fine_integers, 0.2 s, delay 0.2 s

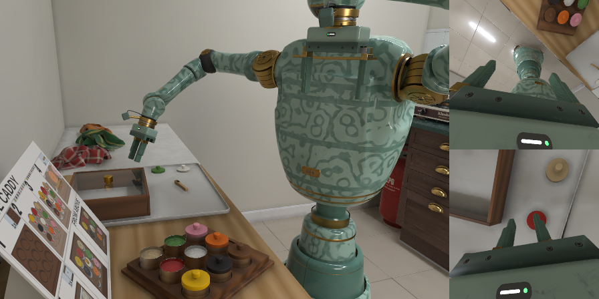R 376 -604 906, 43 -2 -90, -6 -100 0, 36. L 357 151 1222, 0 -1 -100, 0 -100 1, 110. Base. Camera 1019 510 1296, -68 -68 -27, -71 70 2
37588,-60395,90565,30565,-866,6874,3625,35696,15150,122186,31312,39,-78,11000,0,0,0

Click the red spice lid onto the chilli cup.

36544,-62801,87421,30480,-1464,6626,3625,35740,15160,122200,31315,40,-80,11000,-5,-15,2
